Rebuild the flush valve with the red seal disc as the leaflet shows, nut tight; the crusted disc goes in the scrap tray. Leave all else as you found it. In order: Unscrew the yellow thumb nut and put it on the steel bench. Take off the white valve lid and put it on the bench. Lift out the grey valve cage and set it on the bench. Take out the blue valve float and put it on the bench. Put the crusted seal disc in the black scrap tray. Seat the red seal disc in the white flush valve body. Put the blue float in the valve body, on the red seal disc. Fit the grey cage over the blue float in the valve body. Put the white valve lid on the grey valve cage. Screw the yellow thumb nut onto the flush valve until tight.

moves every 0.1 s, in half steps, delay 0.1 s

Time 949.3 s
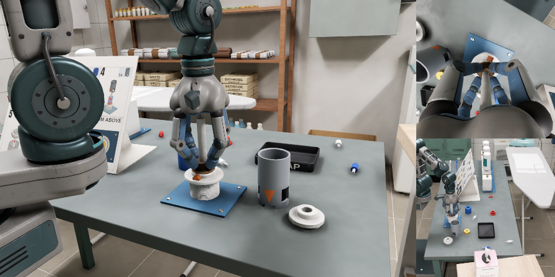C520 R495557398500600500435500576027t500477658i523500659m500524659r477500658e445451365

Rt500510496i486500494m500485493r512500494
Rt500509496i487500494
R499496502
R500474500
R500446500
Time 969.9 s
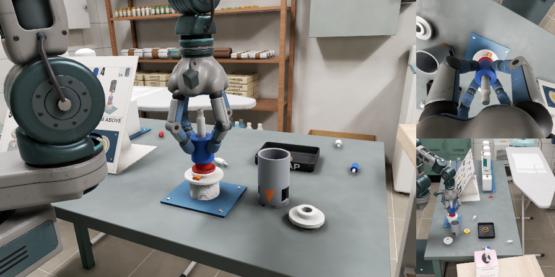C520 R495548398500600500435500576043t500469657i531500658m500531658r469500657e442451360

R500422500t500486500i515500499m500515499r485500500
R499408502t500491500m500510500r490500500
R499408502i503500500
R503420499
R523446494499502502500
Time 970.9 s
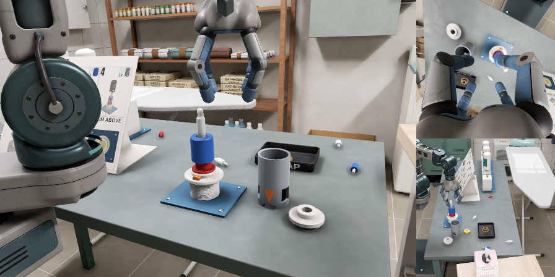C520 R511525394499600500436499577073t500454657i546500657m500546658r454500657e446451360

R580562481
R567570485
R542568488
R522556493
R508532498
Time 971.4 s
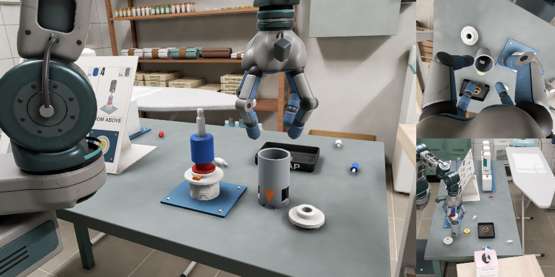C520 R527541390499600500436500577073t500454657i546500657m500546658r454500657e463454364

hold
hold
hold
hold
R499522502
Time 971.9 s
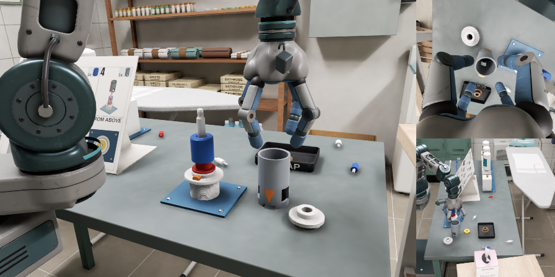C520 R528543390500600500436500577073t500454657i546500657m500546658r454500657e465454364

R500546500
R500568500
R500574500
R498564499
R500544500
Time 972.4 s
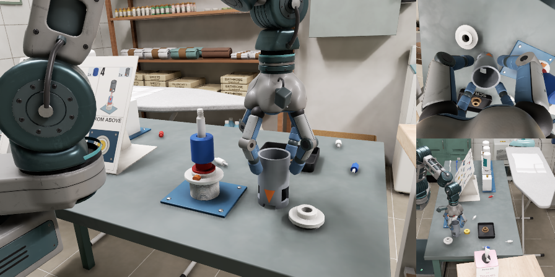C520 R528558390500600500436500577073t500454657i546500657m500546658r454500657e470456366

R500522500
hold
hold
hold
R500500500500502500500t500511500i488500500m500488500r512500500
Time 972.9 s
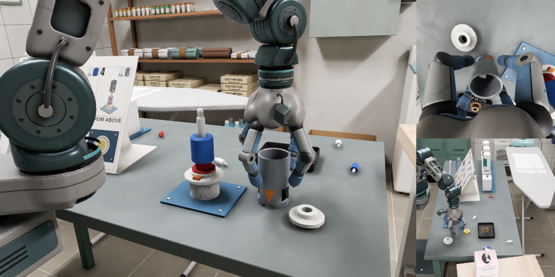C520 R528562390500600500436500577073t500454657i546500657m500546658r454500657e472457367

R500500500500504500500
Rt500511500i488500500m500487500r512500500
Ri492500500m500491500r508500500
Rt500505498i491500497m500491497r508500497
R500496500t500510496i483500493m500482493r517500493
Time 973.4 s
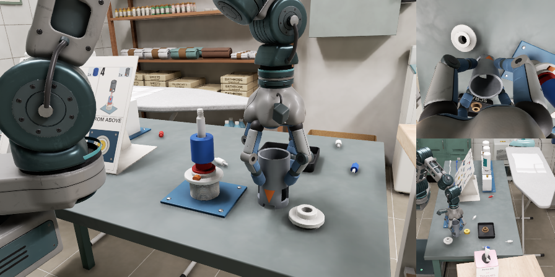C520 R528562390500600500438500578054t500464658i537500659m500537659r463500658e472457367

R497472501t500515494i476500490m500476489r524500490
R495442502i477500490
R486414504
R479398505
R469392508
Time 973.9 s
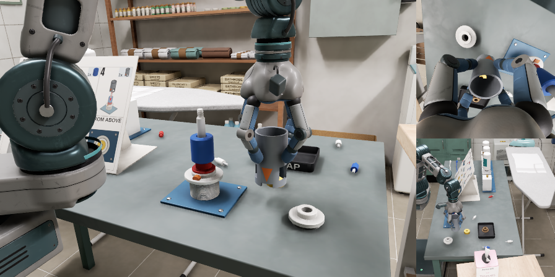C520 R526549390500600500438500578052t500465657i536500657m500536658r464500658e466455365

R459392510
R448398513
R441402514
R432408518
R424416519
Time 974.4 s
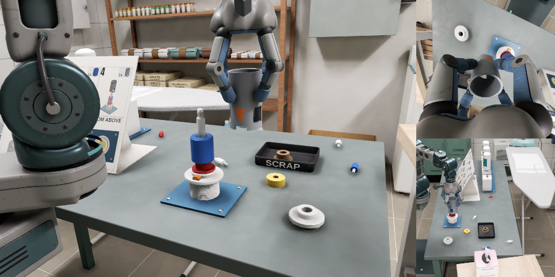C520 R512519394501600500438501578052t500465657i536500657m500536658r464500658e447451360

R419438521e449502477
R420464519
R442500512
R466526509
R486524504
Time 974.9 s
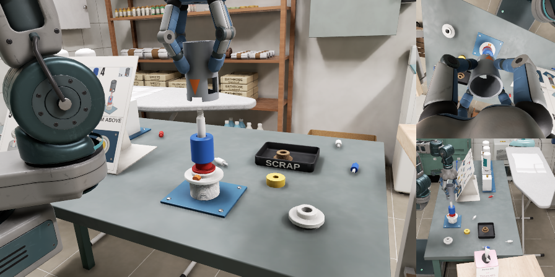C520 R496512397501600500438501578052t500465657i536500657m500536658r464500658e437452356

R496510500
hold
hold
hold
R502524501
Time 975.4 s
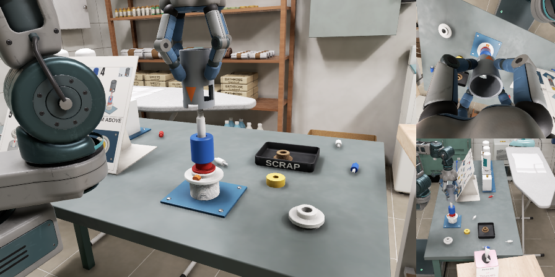C520 R494515398500600500438500578052t500465657i536500657m500536658r464500658e436452355

R502550501
R502578501
R500594500
R500602500
R500596500
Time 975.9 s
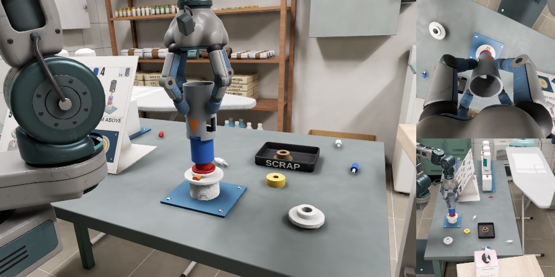C520 R495532398500600500438500578052t500465657i536500657m500536658r464500658e438452356

R500574500
R498550499
R498534499
R496526498
R498514499
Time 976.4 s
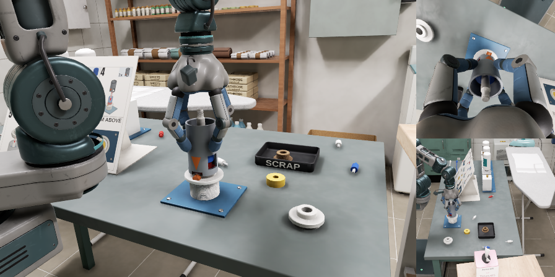C520 R495548398500600500438500578052t500465657i536500657m500536658r464500658e442451360

hold
hold
R500502500500496500500t500510497i483500494m500482494r517500494
Rt500504499i494500498m500494498r506500498
Rt500499500i501500500m500501500r499500500
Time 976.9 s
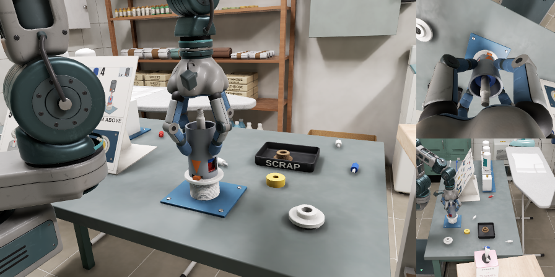C520 R495549398500600500436500577052t500464657i536500657m500536658r464500658e443451360

R500498500t500497500i503500500m500503500r497500500
R500476500t500495500i505500500m500505500r495500500
R500448500t500490500i509500500m500510500r490500500
R500418500t500493500i507500500m500507500r493500500
R500402500
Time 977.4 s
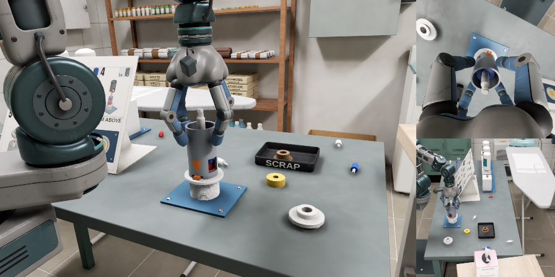C520 R495542398500600500436500577069t500456657i544500658m500544658r456500658e440452358

R500406500
R504424497
R525456486
R552484471
R574508458
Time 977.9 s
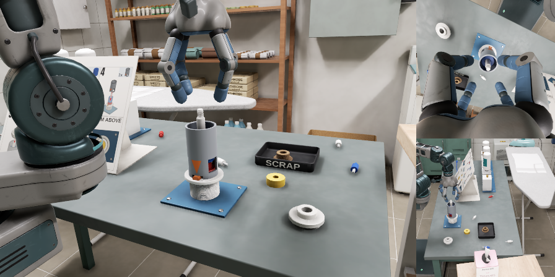C520 R498523396500600500436500577073t500454657i546500658m500546658r454500658e437452355

R587522451
R589532447
R589540447
R585550450
R581558454
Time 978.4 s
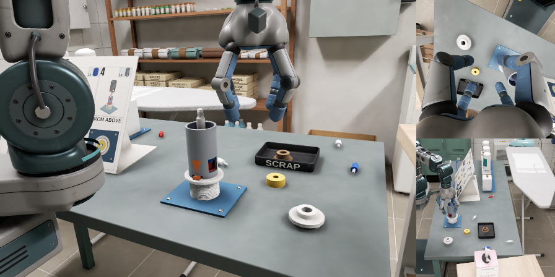C520 R520531383499600500436500577073t500454657i546500658m500546658r454500658e452451358

R573570460
R565580462
R550590470
R537592477
R523582487
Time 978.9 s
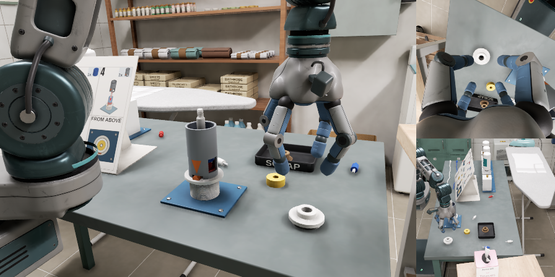C520 R536551373499600500436499577073t500454657i546500658m500546658r454500658e471456358

R512564495
R503536499
hold
hold
R500500500
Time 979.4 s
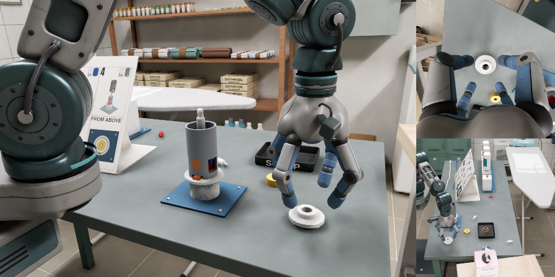C520 R539562372500600500436500577073t500454657i546500658m500546658r454500658e479460358

hold
R500514500
R500540500
R500556500
R500554500
R500538500
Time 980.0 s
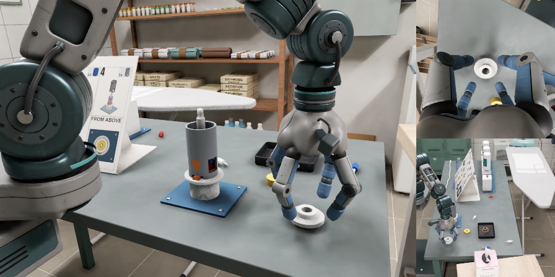C520 R539569372500600500436500577073t500454657i546500658m500546658r454500658e482462359

hold
hold
hold
hold
R500500500500498500500t500505500i494500500m500493500r507500500
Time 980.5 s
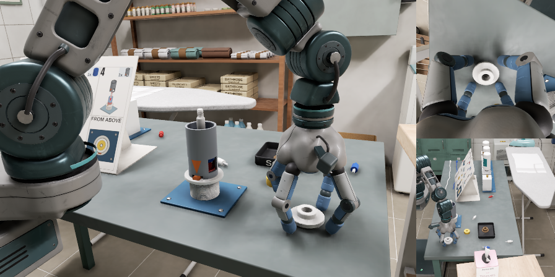C520 R539574372500600500436500577073t500454657i546500658m500546658r454500658e484463360

Rt500511500i488500500m500487500r513500500
R500500500500498500500t500511500i488500500m500487500r513500500
Rt500511500i488500500m500487500r513500500
Rt500501500i497500499m500496499r504500499
R498496499t500505498i490500496m500489496r511500496
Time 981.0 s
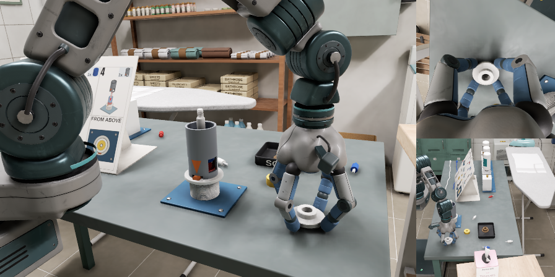C520 R539574372500600500435500576054t500463658i537500659m500537659r464500659e484463360

R497478501t500510495i482500493m500482492r518500492
R493452505t500512495i480500492m500480491r520500491
R476428515r519500492
R457414525m500481493
R445410532m500481493
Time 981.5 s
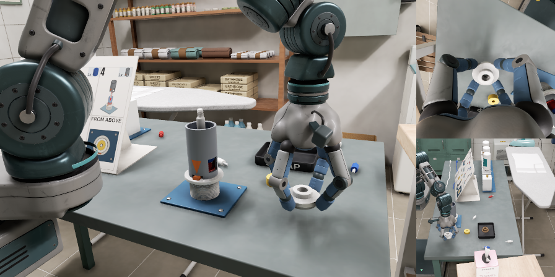C520 R536563374500600500435500576052t500464657i536500657m500536657r465500657e478459359

R440410536
R436412539
R434412540501502503500
R431414540
R428418541
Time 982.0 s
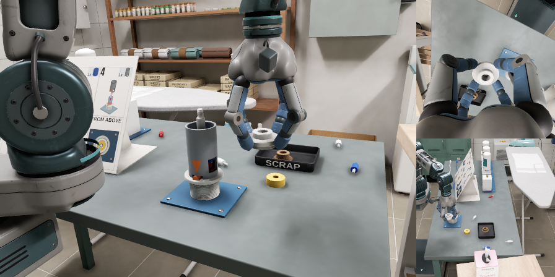C520 R520539383501600500436500577052t500464657i536500657m500536657r465500657e457452359

R425424544
R423430547
R423448547499500502500
R429472544
R450508530
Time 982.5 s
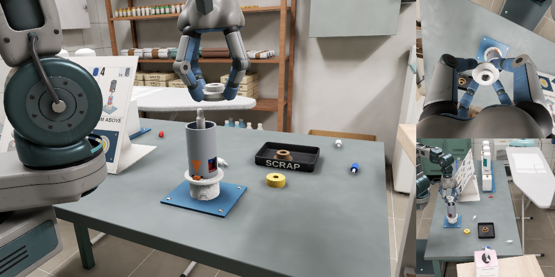C520 R500522395501600500436501577052t500464657i536500657m500536657r465500657e440452356

R474532516
R490528506
hold
hold
hold
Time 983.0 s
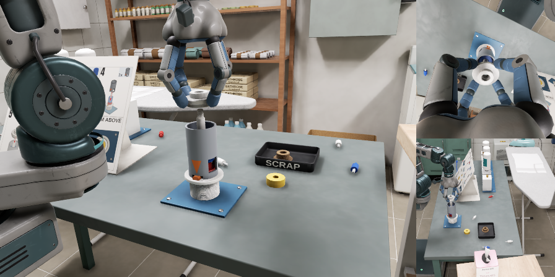C520 R495526398500600500436500577052t500464657i536500657m500536657r465500657e436452356

hold
R501514498
R499528497
R498536499
R500536500
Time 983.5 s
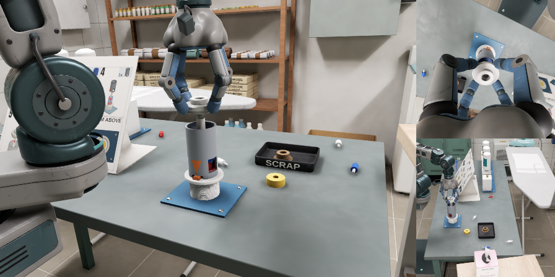C520 R495530397500600500436500577052t500464657i536500657m500536657r465500657e437452356

R500536500
R500536500
R500522500
hold
R498500499
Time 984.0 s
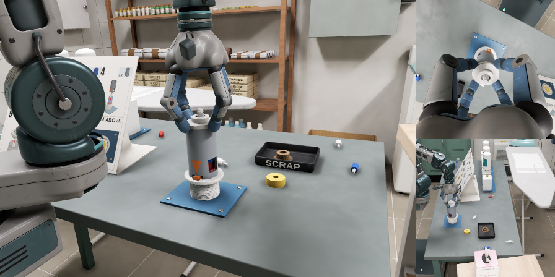C520 R495538398500600500436500577052t500464657i536500657m500536657r465500657e439452357

hold
hold
R500500500500502500500t500505499i490500497m500490497r510500497
R500500500500504500500t500501500i501500500m500501500r501500500
R500500500500504500500t500498500i502500500m500502500r498500500
R500496500t500496500i504500500m500504500r496500500
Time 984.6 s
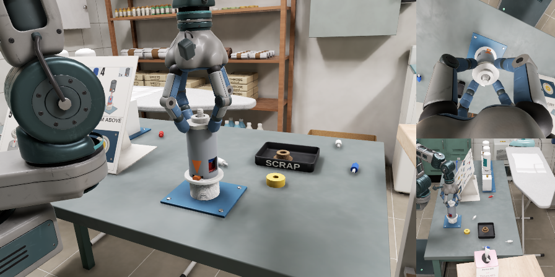C520 R495538398500600500437500578055t500463657i538500657m500537658r463500658e438452357

R500472500t500492500i507500500m500508500r491500500
R500446500t500493500
R500430500500502500500t500496500r495500500
R506432501500504500500
R532458508500504500500
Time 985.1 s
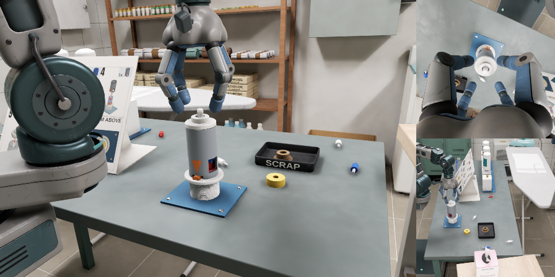C520 R495527397500600500439500579071t500455657i545500658m500545658r455500658e436452356

R562488515499504502500
R586520521499504502500
R596542524500504500500
R593560522501504498500
R586574521501504498500
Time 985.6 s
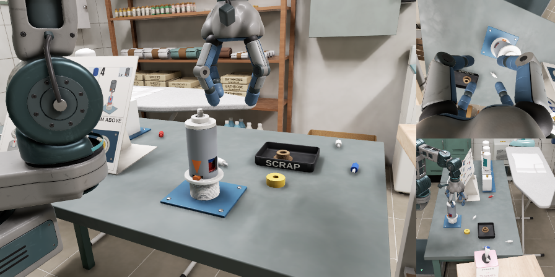C520 R513529402499600500442500581071t500455657i545500658m500545658r455500658e450451365

R577584518501504498500
R566592517501504498500
R552600514502504496500
R537604511500504496500
R522592505
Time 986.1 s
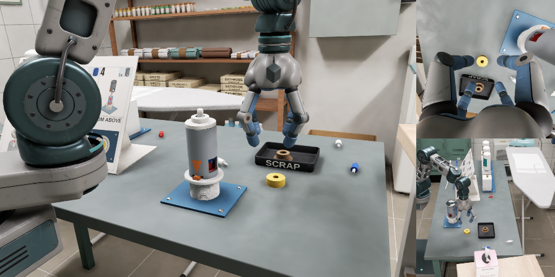C520 R530552406499600500444499583071t500455657i545500657m500545658r455500658e471457375

R510572503501502498500
R502540501
hold
hold
hold
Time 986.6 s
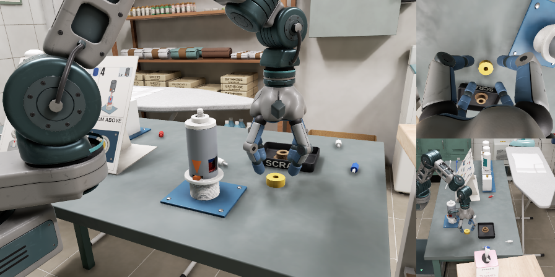C520 R532565406500600500446500584071t500455657i545500657m500545658r455500658e478462378

hold
R500500500500498500500t500504501i495500500m500494500r506500500
R500504500500496500500
R500522504500498500500t500505500i495500500m500494500r506500500
R501540507t500506500i495500500m500495500r505500500
R501546507500502500500t500503499i497500499m500496499r504500499
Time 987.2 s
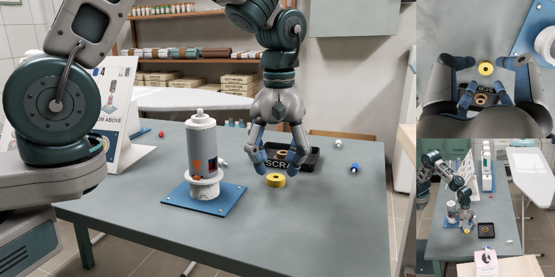C520 R533566407500600500444500583062t500459658i541500657m500540658r460500658e479462379

R501538503t500507498i490500497m500490497r510500497
R500522500t500502499i497500499m500496499r504500499
R498508499500502500500t500505499i492500498m500492498r508500498
R500500500t500498501i503500501m500504501r496500501
Ri503500502
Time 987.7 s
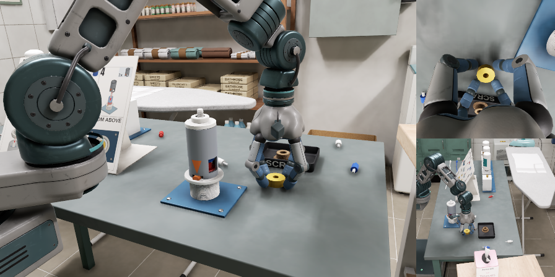C520 R533574408500600500445500584047t500466656i533500656m500532656r468500656e482465381

hold
R500500500500498500500t500511501i491500501m500490501r510500501
R500500500500496500500t500511500i489500500m500490500r510500500
Rt500512500i488500500m500489500r511500500
Rt500509500i488500500m500491500r511500500
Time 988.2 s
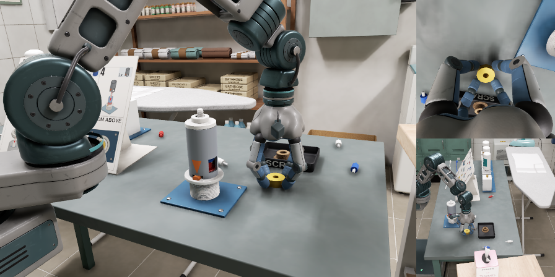C520 R533574408500600500445500583037t500472658i529500658m500529657r472500657e482465381

Rt500505497i492500496m500492496r508500496
Rt500510494i484500491m500483491r516500491
R498486499500492500500t500515491i477500486m500476487r523500487
R498456499500480500500i478500488m500478489r522500489
R492426498500462500500
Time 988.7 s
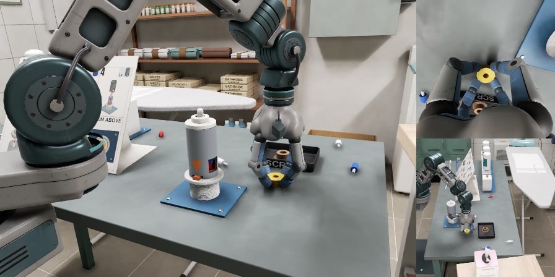C520 R533573408500600500443500582033t500475657i526500657m500526657r474500657e482465381

R488402498500442500500t500514494
R476390494500428500500
R466388491500422500500
R455394487500422500500
R442402485499422502500
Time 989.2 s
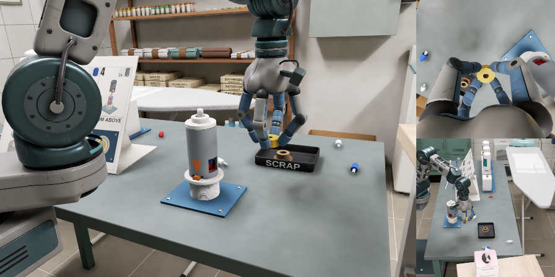C520 R528549406500600500409500542032t500475657i526500657m500526657r474500657e469457373

R429410480499422502500
R418420479499422502500
R408438476499422502500e433490435
R400458474499422502500
R411486476499434502500
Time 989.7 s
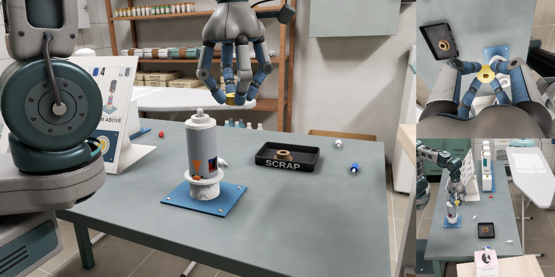C520 R509526402501600500404501473032t500475657i526500657m500526657r474500657e451451359

R435514482499454502500
R464526490499476502500e492500473
R486516497499490502500
hold
hold
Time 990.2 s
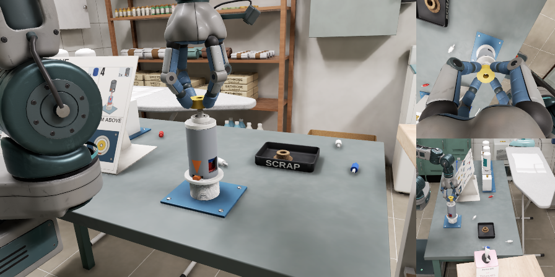C520 R495527398501600500420501440032t500475657i526500657m500526657r474500657e443451348

hold
R501500498
R503504499
R504506500
R503508499
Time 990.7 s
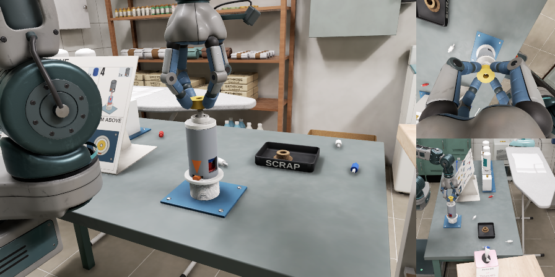C520 R495528398500600500420500440032t500475657i526500657m500526657r474500657e443451348

R500508500
R500508500
R500510500
R500500500
hold
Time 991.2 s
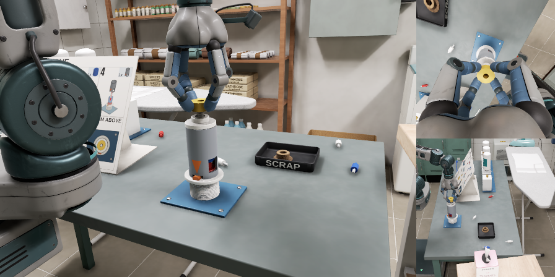C520 R495529398500600500420501440032t500475657i526500657m500526657r474500657e444451348

hold
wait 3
R499498502
Rt500513495i479501490m500478489
R499498502
R497498501
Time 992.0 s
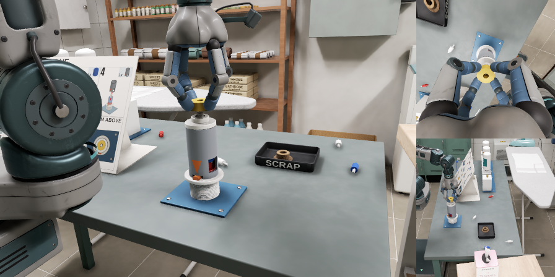C520 R495529398500600500420500440032t500475657i526500657m500526657r474500657e444451348

R498502499
R498506499
R500506500
hold
hold
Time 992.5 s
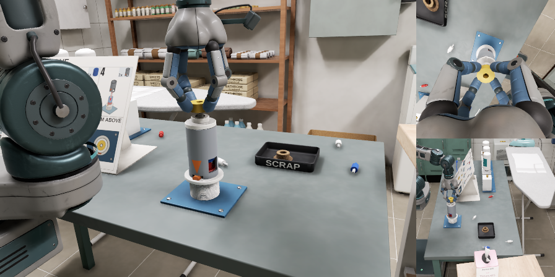C520 R495529398500600500420500440032t500474657i526500657m500526657r474500657e444451348

hold
hold
R500504500
R500506500
R500506500
R500500500
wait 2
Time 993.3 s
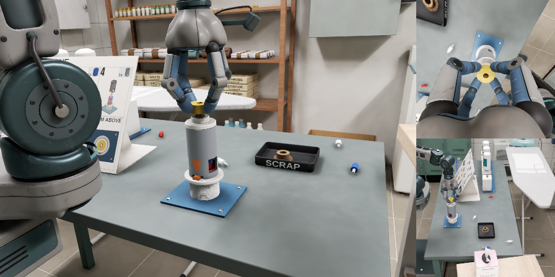C520 R495530398500600500420500440032t500474657i526500657m500526657r474500657e444451348

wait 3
R502500501500550500500
R502500501500598500500
R502502501500620500500
R500502500500622500500
R500502500500622500500
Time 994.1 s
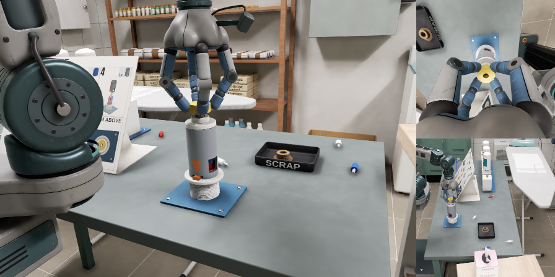C520 R495530398500600500400500492032t500475657i526500657m500526657r474500657e442452350

R502502501500622500500
R502502501500622500500
R500502500500620500500
R500502500500620500500
R500502500500622500500
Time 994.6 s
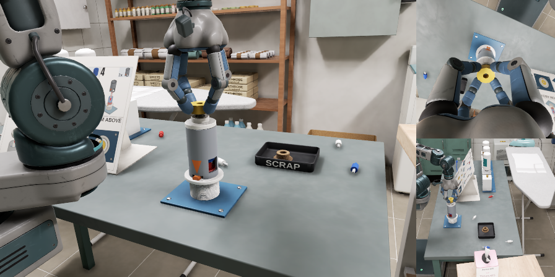C520 R495530397500600500448500585032t500475657i526500657m500526657r474500657e438452355

R501502503499622502500
R501502503500622500500
R500502500500620500500
R500502500500620500500
R502502501500622500500
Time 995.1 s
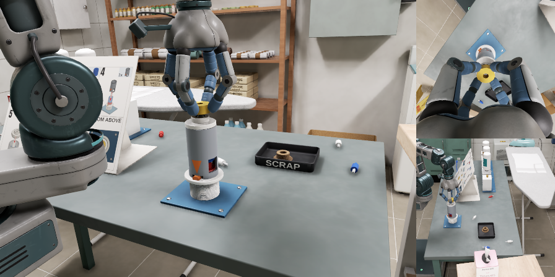C520 R495530397500600500552500585032t500474657i526500657m500526657r474500657e433452362

R501502503500622500500
R499502502500622500500
R502502501500622500500
R501502503500620500500
R501502503500620500500
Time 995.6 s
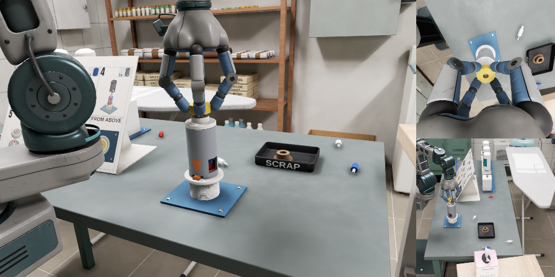C520 R495530398500600500600500492032t500474657i526500657m500526657r474500657e429452370

R502502501500622500500
R502502501500622500500
R501502503501622498500
R501502503501620498500e492498519
R501502503500620500500
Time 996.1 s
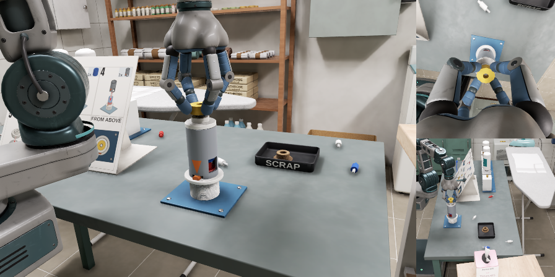C520 R495530398500600500527500404032t500475657i526500657m500526657r474500657e426452379

R502502501500620500500
R502502501500622500500
R502504501500622500500
R502504501500622500500
R502502501500614500500
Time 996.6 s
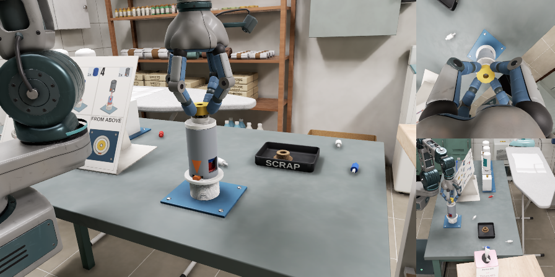C520 R495531398500600500435500424032t500475657i526500657m500526657r474500657e426451383

R500502500500572500500
hold
R501502503498504499500
hold
hold
